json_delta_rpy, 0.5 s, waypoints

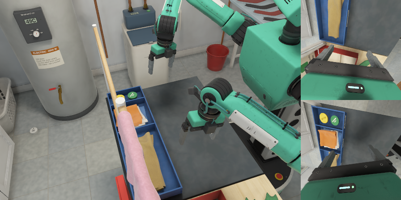R 557 -169 229, 16 5 -99, -92 -34 -17, 108. L 564 250 235, 18 0 -98, -98 0 -18, 108. Base. Camera 828 675 923, -17 -68 -71, -96 29 -5

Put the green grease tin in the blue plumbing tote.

{"done": true}
